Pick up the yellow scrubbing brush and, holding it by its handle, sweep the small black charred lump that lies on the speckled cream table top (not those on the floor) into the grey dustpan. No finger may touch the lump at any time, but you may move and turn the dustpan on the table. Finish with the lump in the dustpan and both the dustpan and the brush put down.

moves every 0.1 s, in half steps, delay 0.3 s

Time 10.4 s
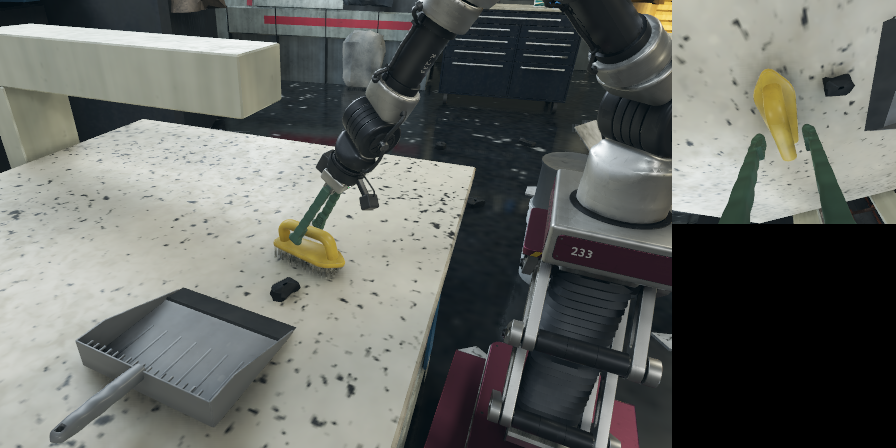C528 R487612451459587526443498418056e561482419

R502500502500500500460
R502500502500500500460
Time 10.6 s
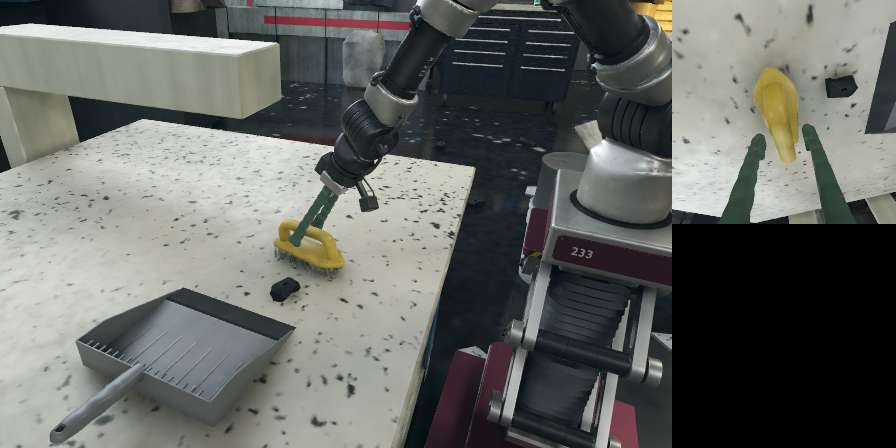C528 R486613451459587526445500416056e560483419

R500500502500500500460
R500498504498500500471
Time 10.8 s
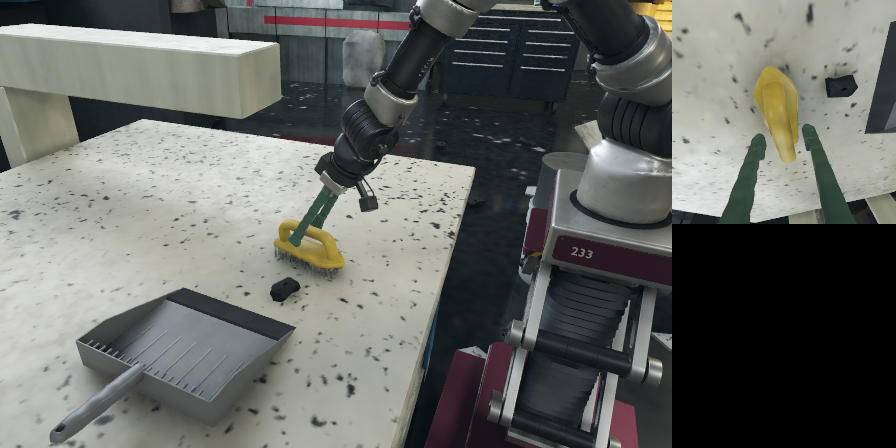C528 R486612451459587526445499416056e560483419

hold
hold
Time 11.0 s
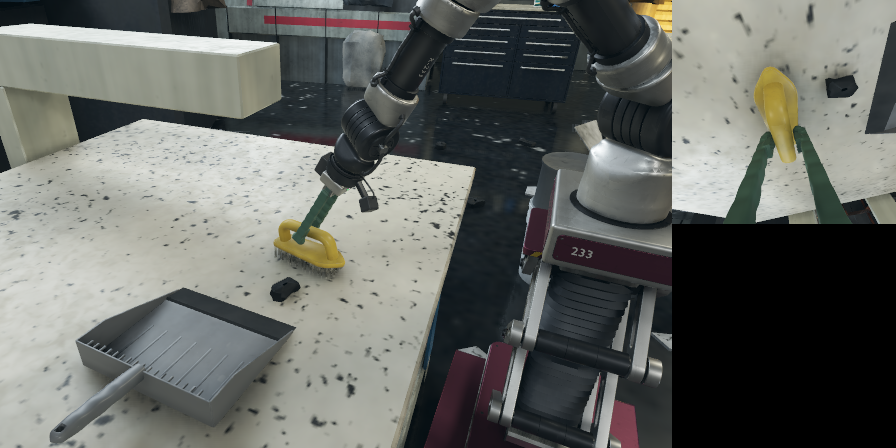C528 R486613451459587526445500416024e560483419

hold
hold
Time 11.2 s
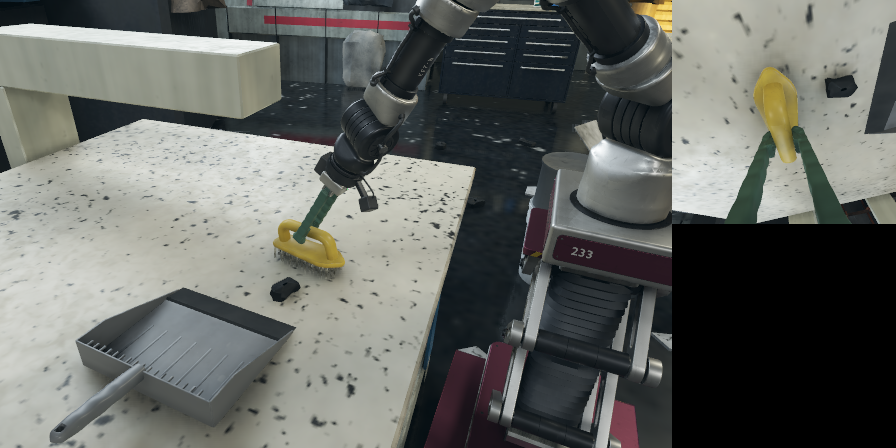C528 R486613451459587526445499416023e560483419

hold
hold
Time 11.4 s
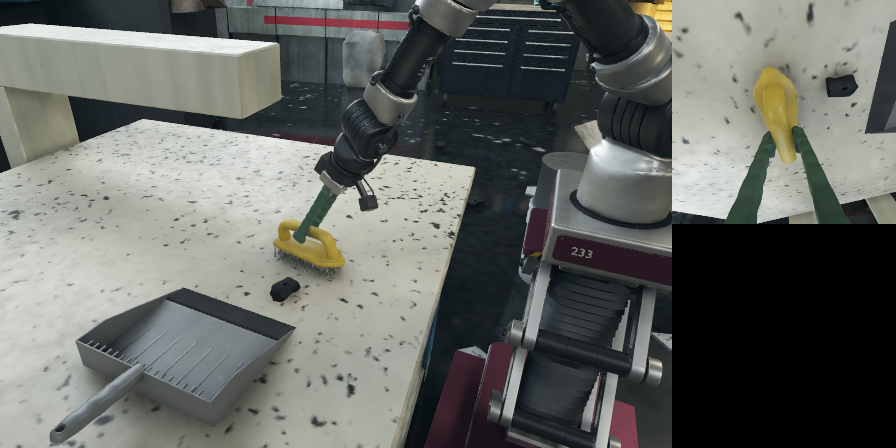C528 R486613451459588526445499416023e560483420

hold
R502498502
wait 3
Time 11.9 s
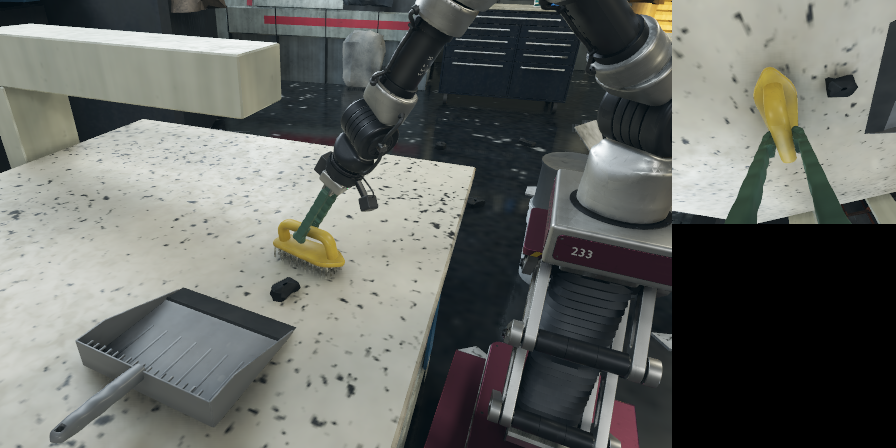C528 R486613451459588526445499416023e560483420

R504488500500504500500
R508480497500508500500e510500473
R515482493500514500500e512502467
R517488491500518500500e511508461
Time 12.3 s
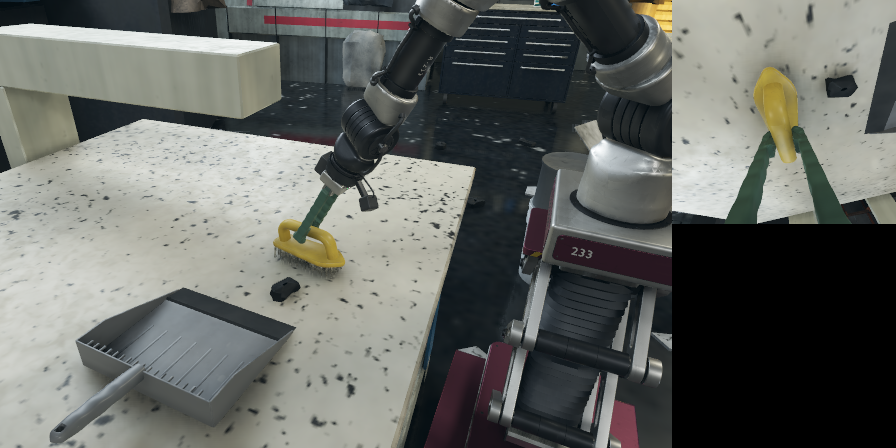C528 R486613451459588526445499416023e560482420

R515492491502516500500e507510462
R512494495502510500500e502510470
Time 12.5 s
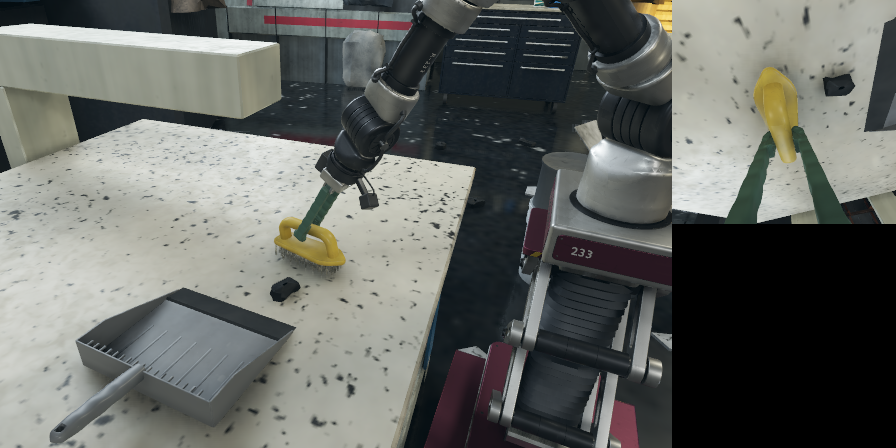C528 R487611451460588527443499418023e562481419

R506496498500504500500e500512478
Re497512482
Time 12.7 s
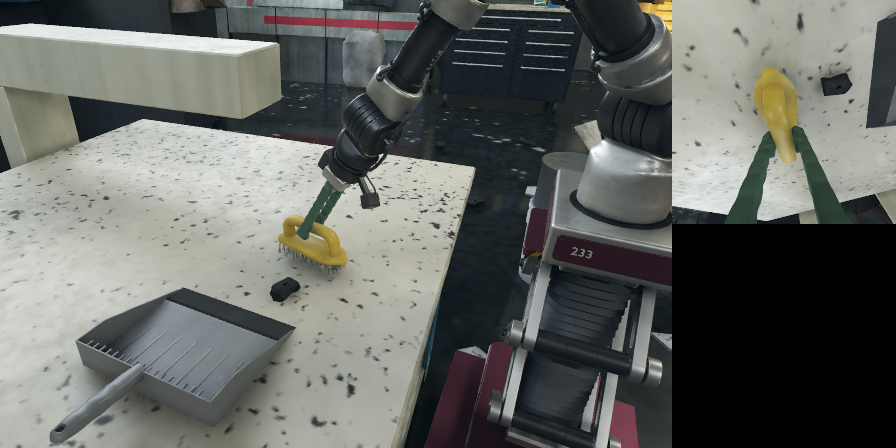C528 R489610450462588529438499422023e563480417

hold
hold
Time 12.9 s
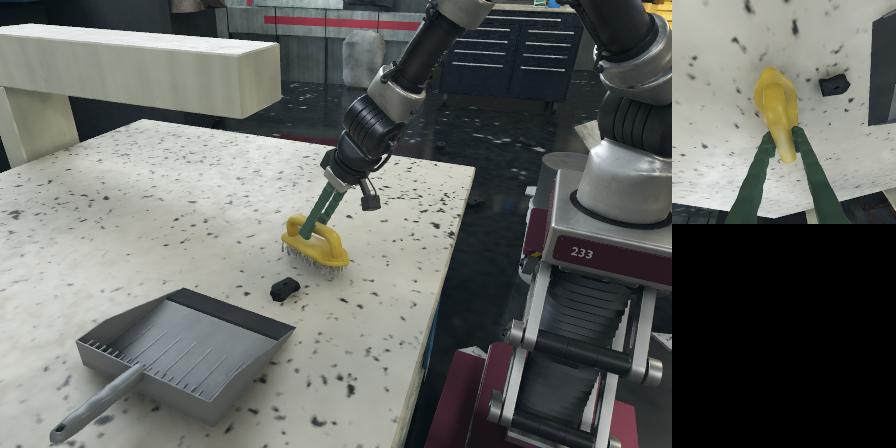C528 R490609449463587532434500424023e564480415

R487506487
R472514470e479532483
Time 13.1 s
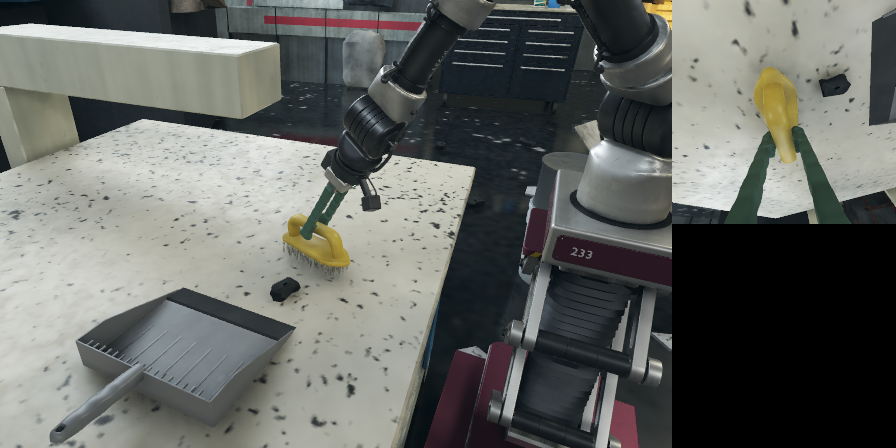C528 R490609448463587532434500425023e564480415

R461512455e475534490
R455504451e472532498
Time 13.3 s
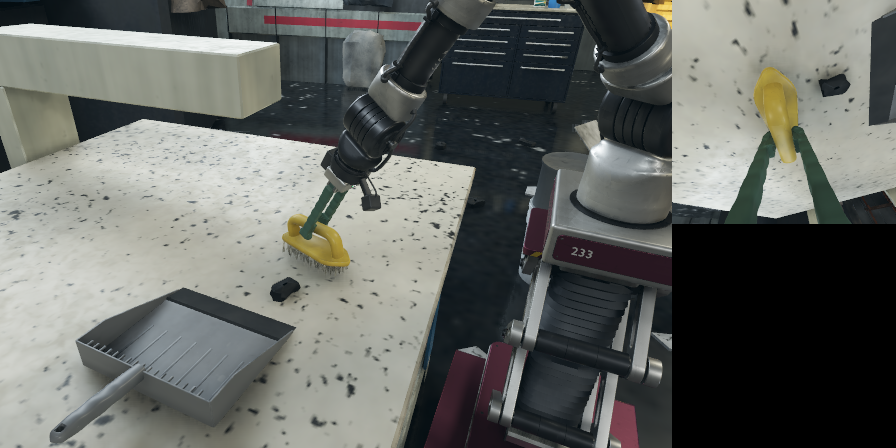C528 R490609448463587532434499425023e564480415

R452500447e472532500
R451500449e470538492
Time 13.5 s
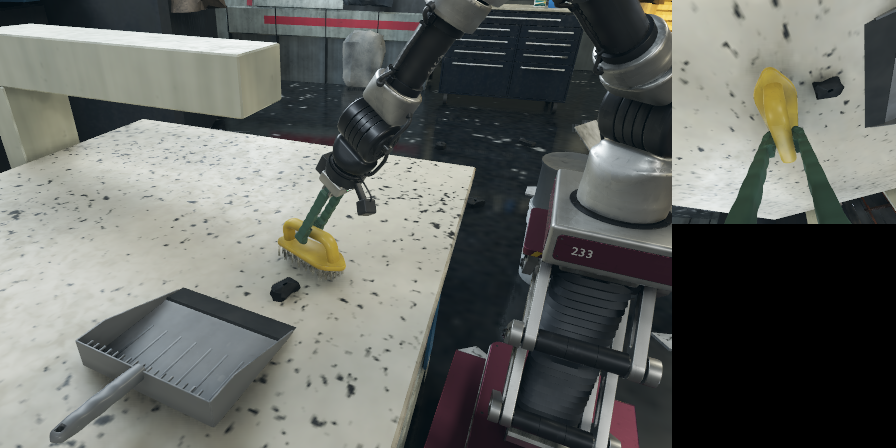C528 R487610445463587532434500425023e562482415

R450498446e473544484
R452496445e471546488
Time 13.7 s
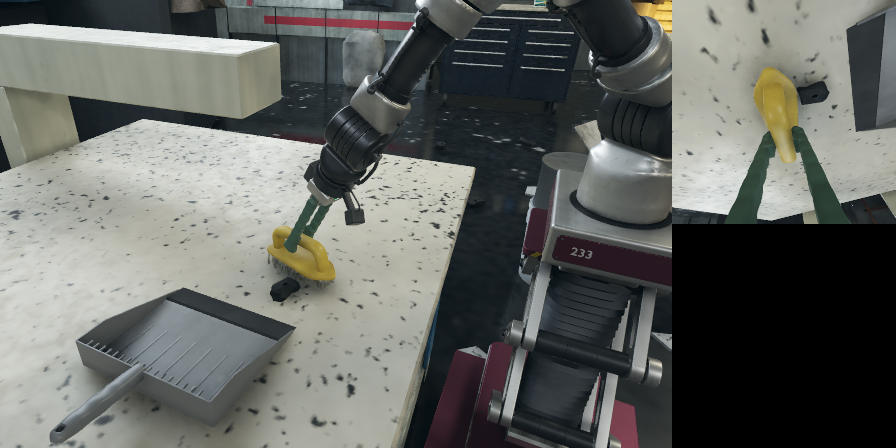C528 R482611439464587532434500425023e560484416

R452496447e468550492
R451494449498500502500
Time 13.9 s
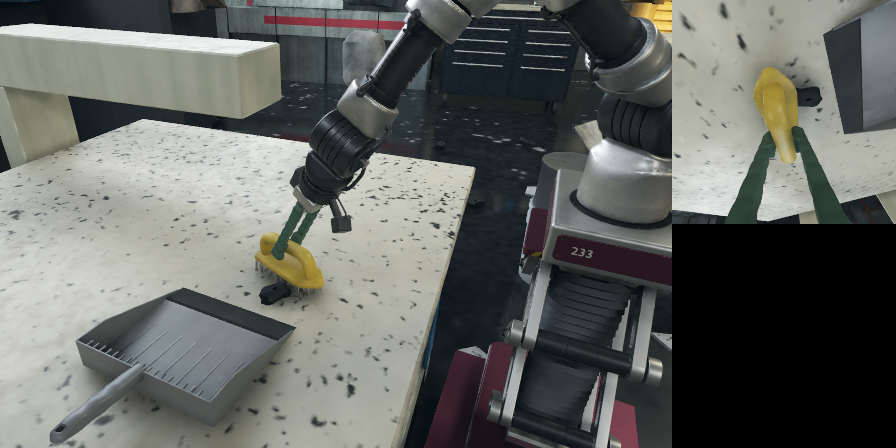C528 R477611433464587532434500425023e558486417

R451494449
R454492447
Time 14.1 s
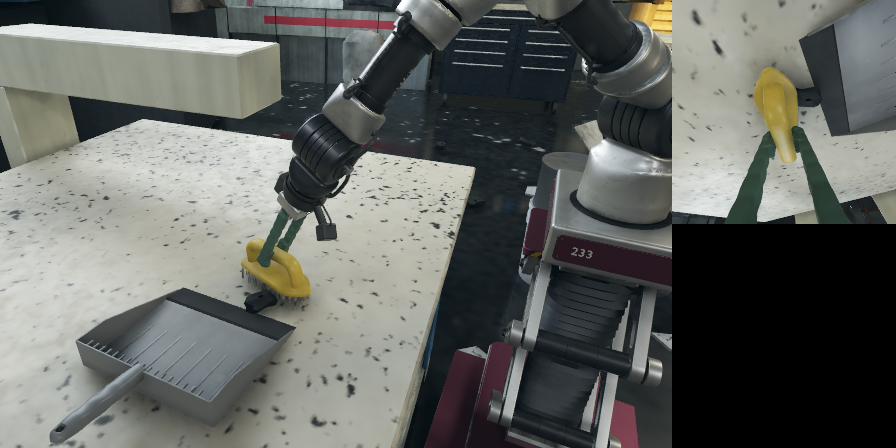C528 R471611427464587532434500425023e556489417

R454494447
R452496447e463578479
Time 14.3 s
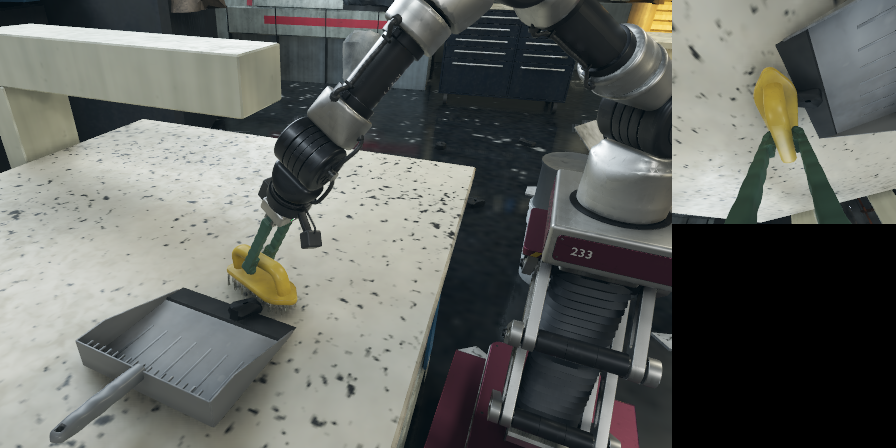C528 R466611421464587532434500425023e553493417

R451496449
R453496453
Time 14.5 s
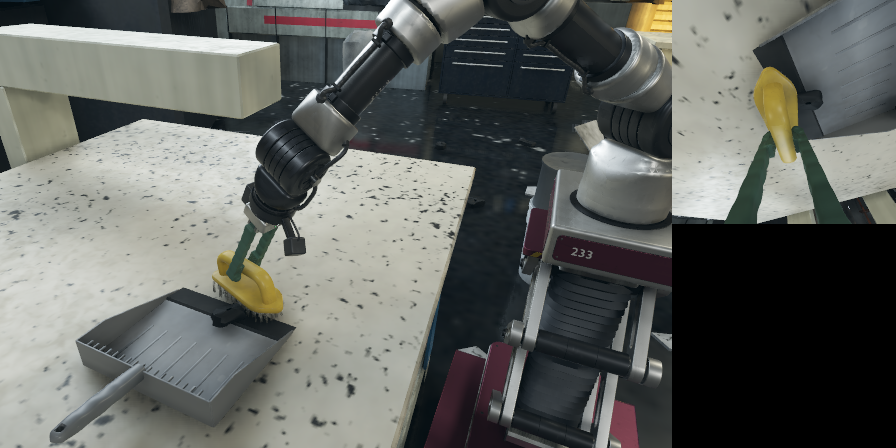C528 R460610415464588532434500425023e551497417

R463498457
R472498468
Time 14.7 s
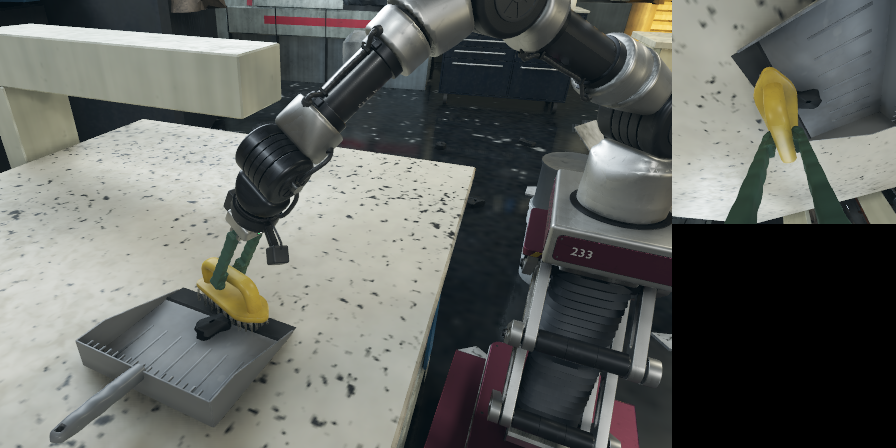C528 R455610409464588532434500425023e548502416

R487496483
hold
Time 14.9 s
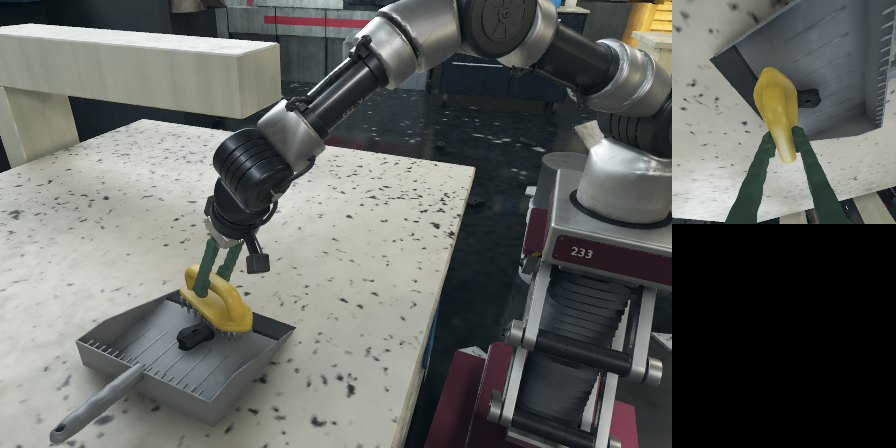C528 R449609403464588532433500425023e545509415

R504498504500500500500
hold
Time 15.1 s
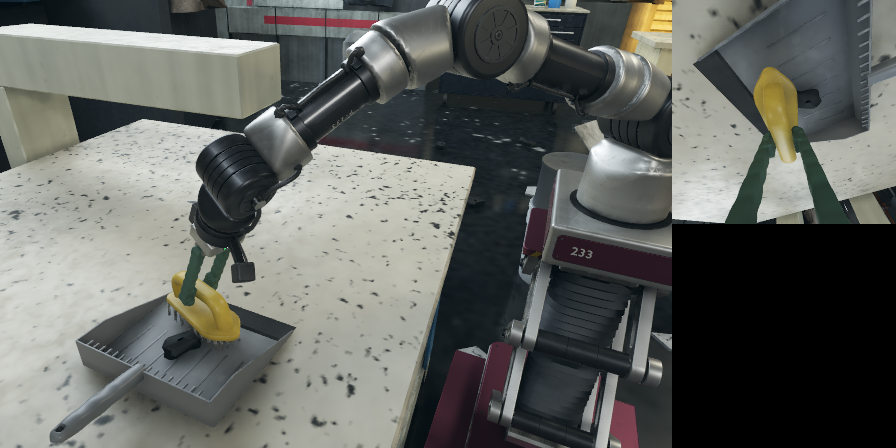C528 R446610399464588532434500425023e543514413

hold
R512486523
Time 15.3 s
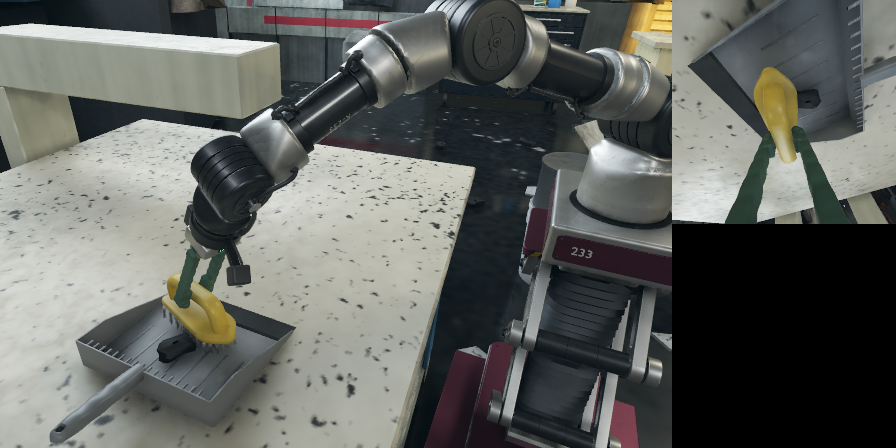C528 R445609398463587532434499425023e543515413

R523476546
R535474573
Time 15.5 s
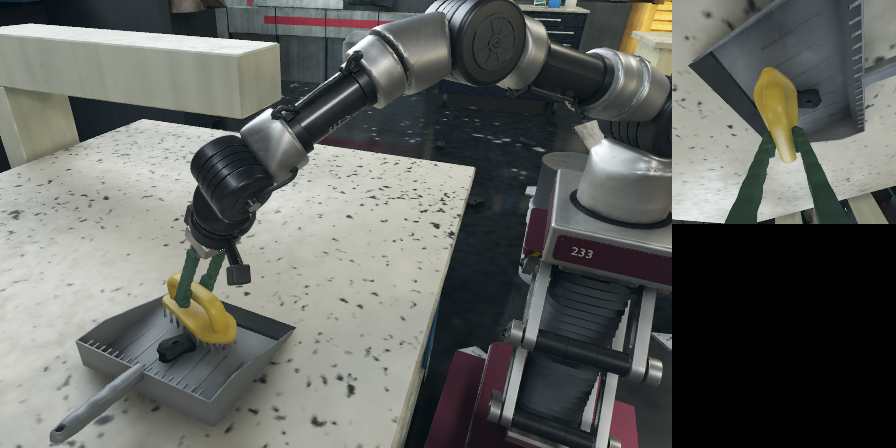C528 R445610398464588532434500425023e543515413

R546484589e513456521
R550492596e515460521
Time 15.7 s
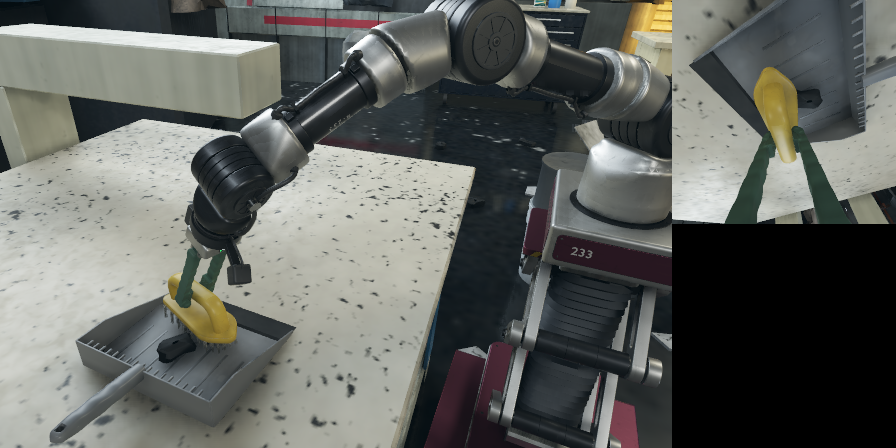C528 R446609400463587532434500425023e544513414

R549498598e513468521
R544508591
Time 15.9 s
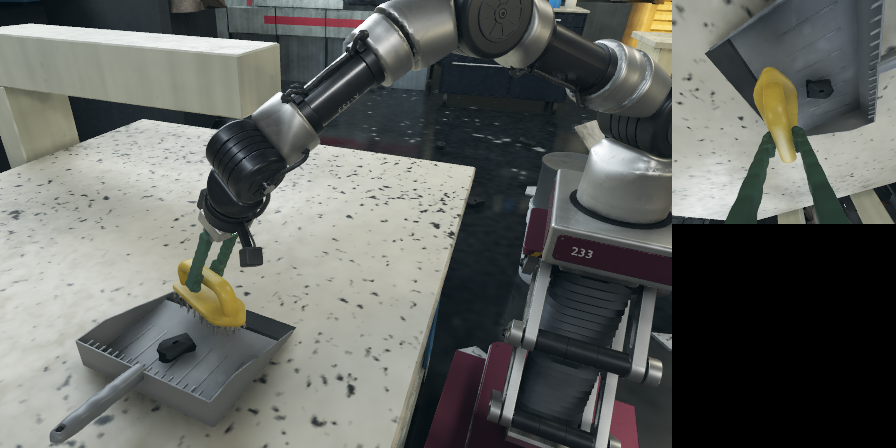C528 R449606407463587532434499425023e546505418

R539518577
R527528550
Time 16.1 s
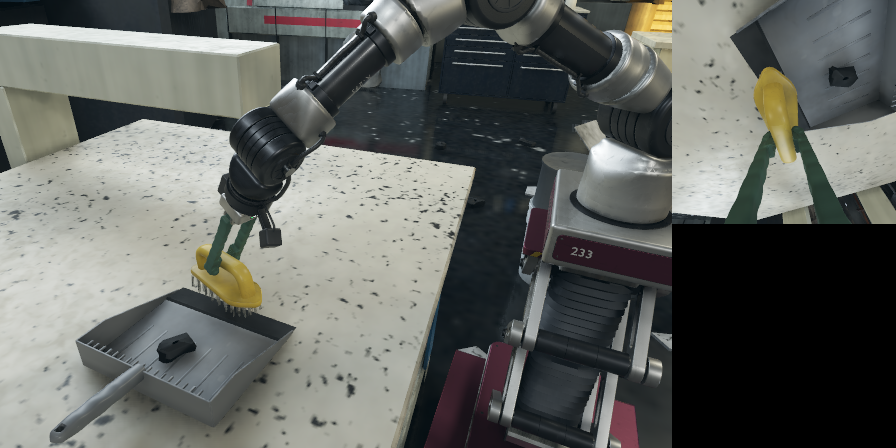C528 R453606415463587531434499425023e548497422

R512530523
R505518510
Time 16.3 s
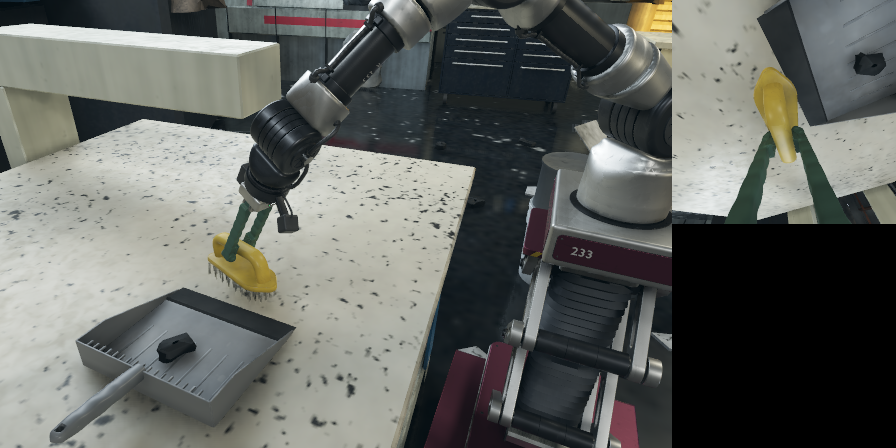C528 R459607427463587531434499425023e550493426

hold
R502496502
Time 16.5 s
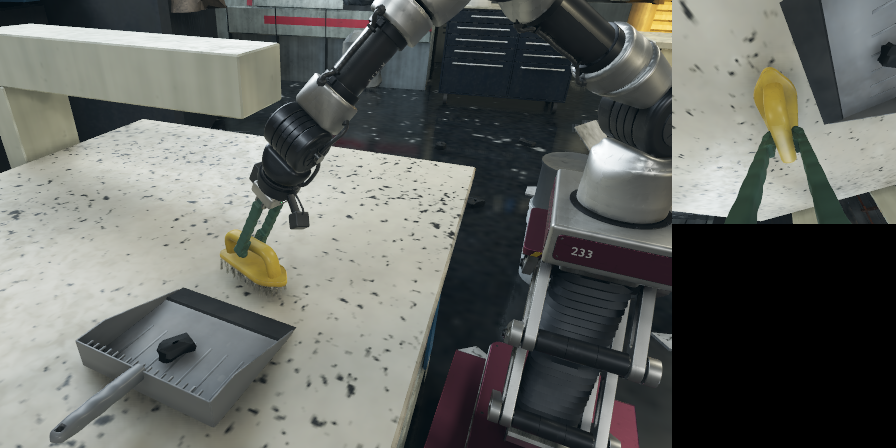C528 R462610433463588531434499425023e550492428

hold
R502500502500500500533
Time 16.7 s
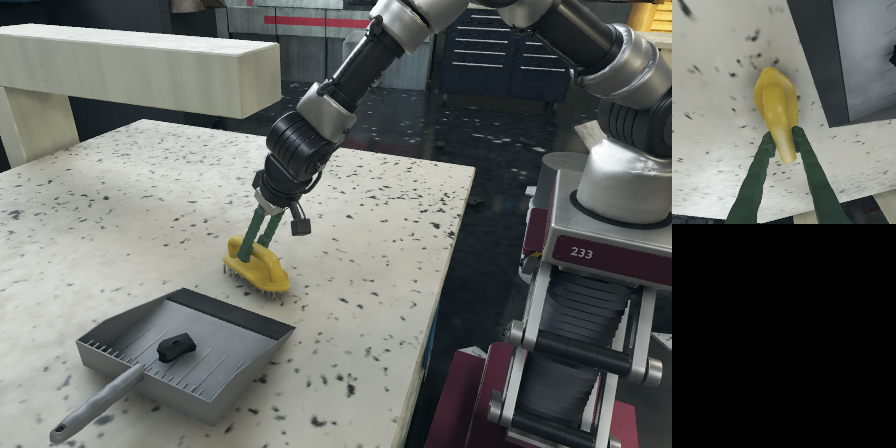C528 R463612434464588532434500425023e550493427

hold
R502498502
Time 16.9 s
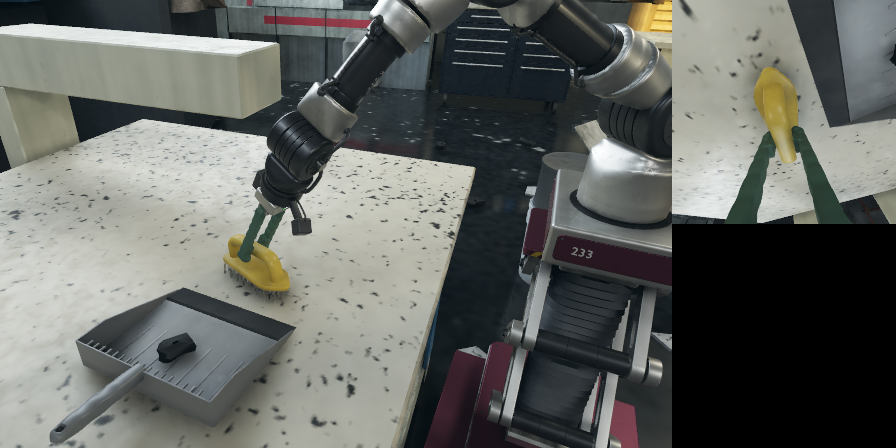C528 R463612434463587532434499425023e550493427

hold
R502496500
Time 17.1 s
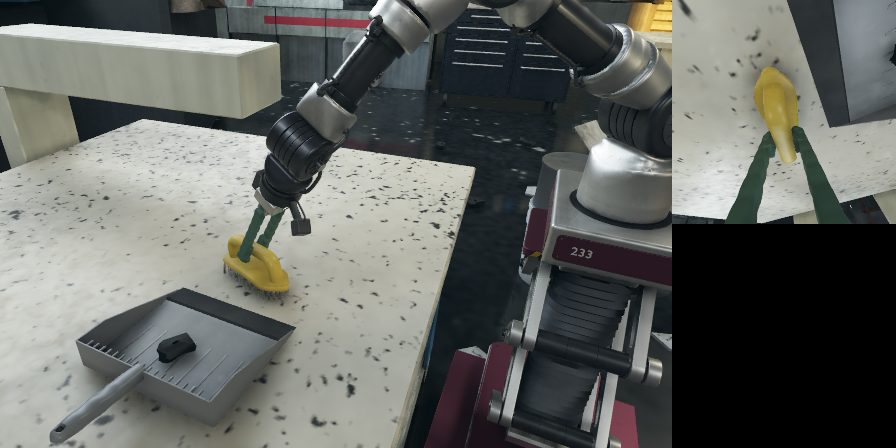C528 R463612434464588532434500425023e550493427

R510478495
R519456487500500500540
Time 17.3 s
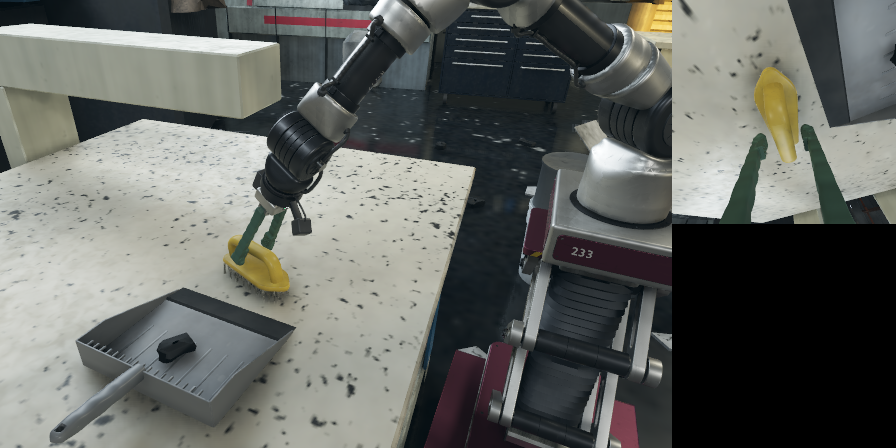C528 R463612434463587532434500425056e550493427

R527432480
R530416476e535462480
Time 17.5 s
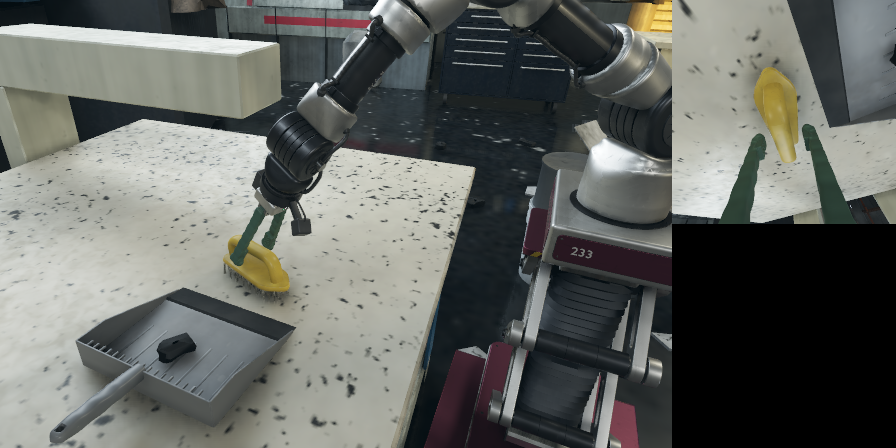C528 R463612434463587532434500425056e550493427

R530408476e537460481
R530412478
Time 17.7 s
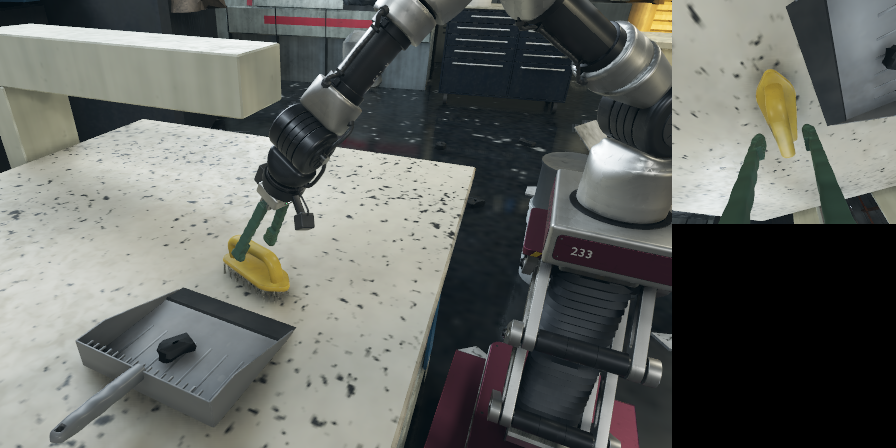C528 R465608432463587532434499425057e552489427

R523432486
R515456491
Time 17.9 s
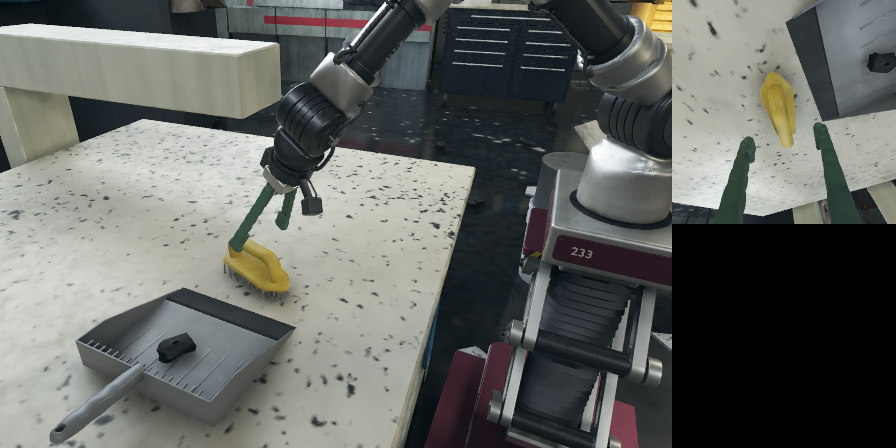C528 R468599430463587532434499425096e557483427

R506478496
hold
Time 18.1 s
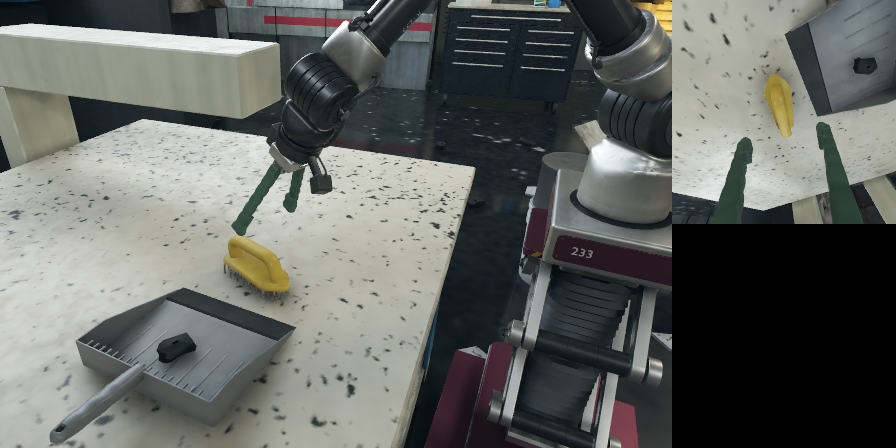C528 R471589427463587532434499425096e563477427

hold
hold
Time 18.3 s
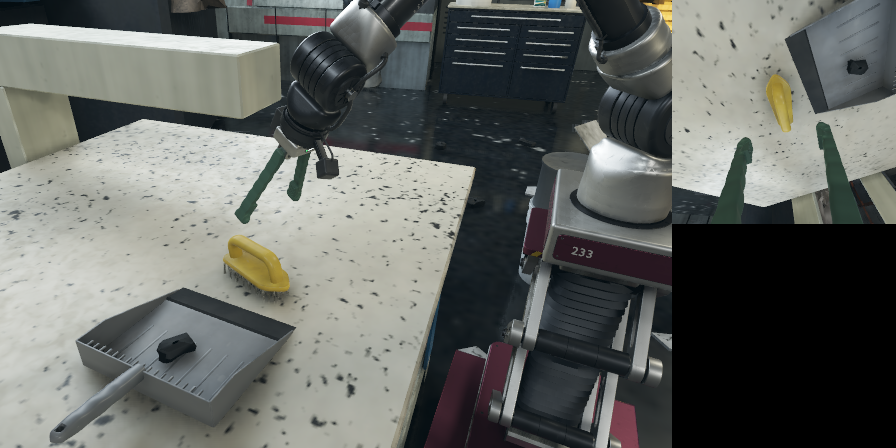C528 R473584425463587532434499425096e565474428

R502498502
hold
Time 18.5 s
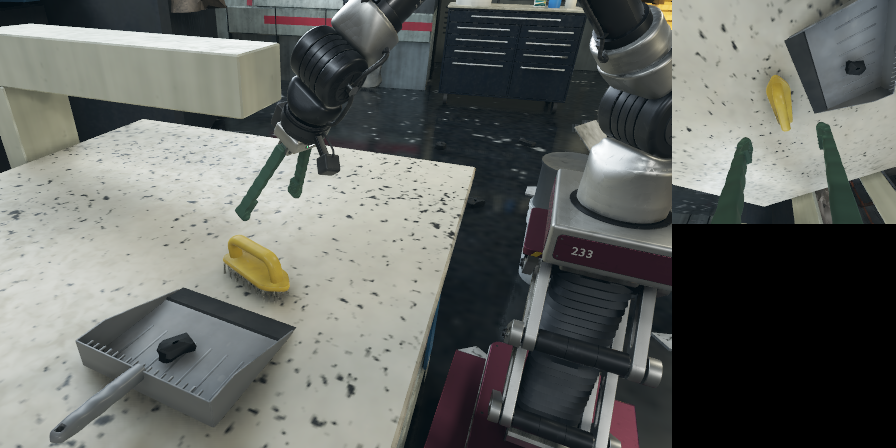C528 R473583425463587532434500425096e566474428

hold
hold
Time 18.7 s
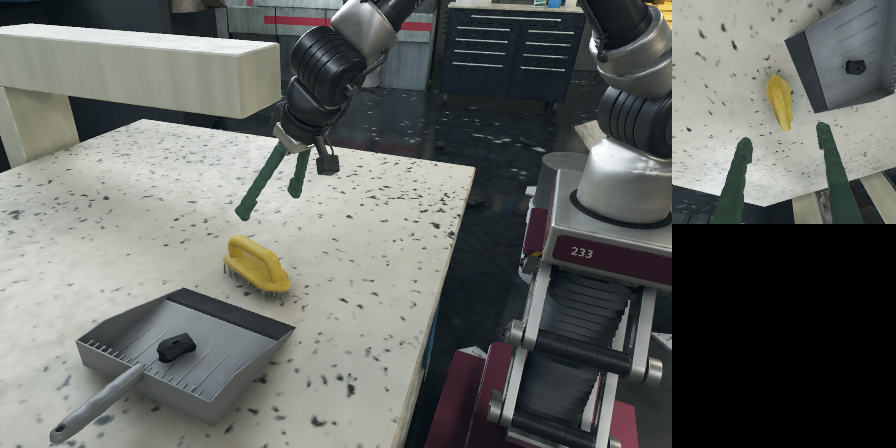C528 R473583425463587532434500425096e566474428

hold
hold
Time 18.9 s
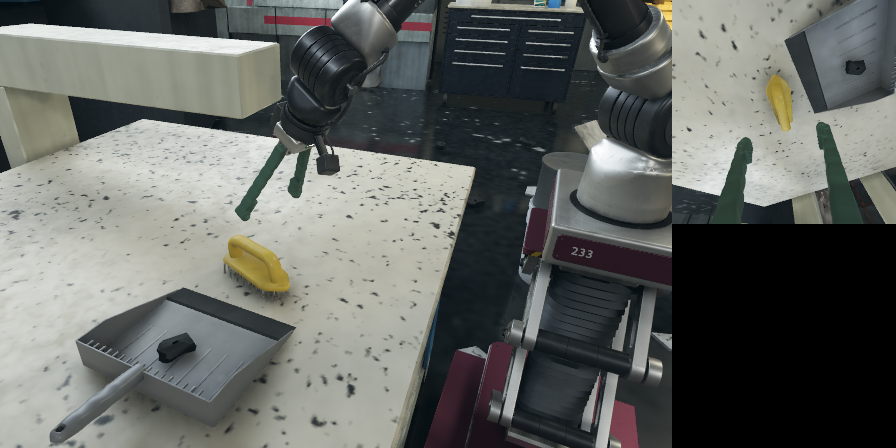C528 R473583425463587532434500425096e566474428

hold
hold
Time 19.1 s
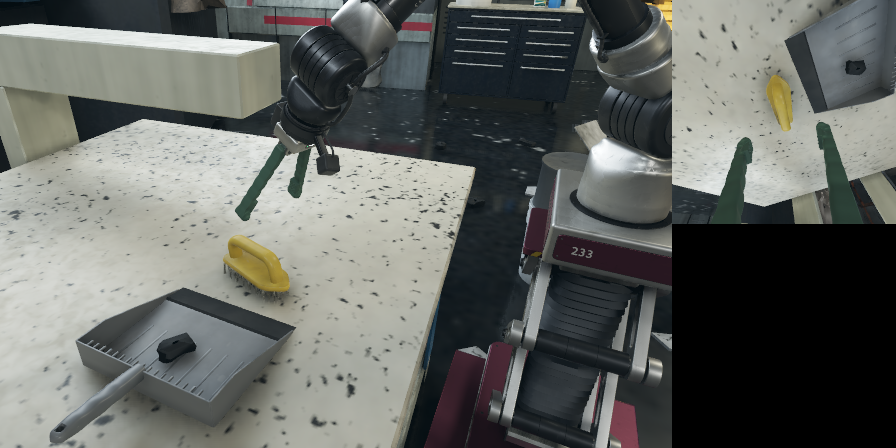C528 R473583425464587532434500425096e566474428

hold
hold
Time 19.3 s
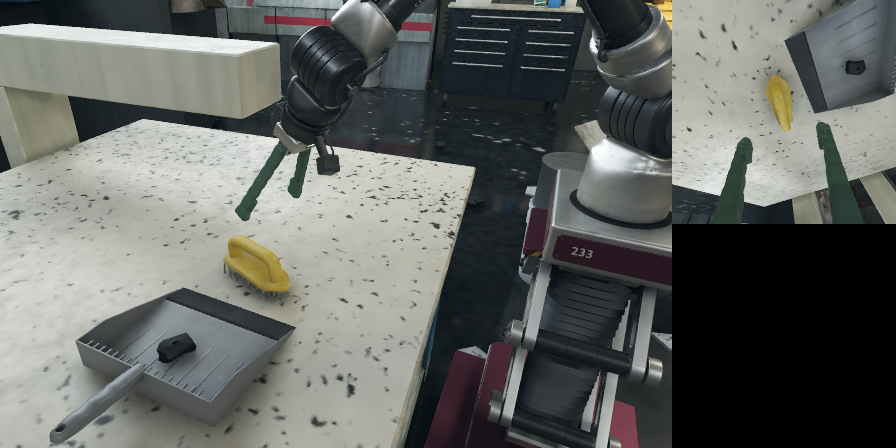C528 R473583425464587532434500425096e566474428

done
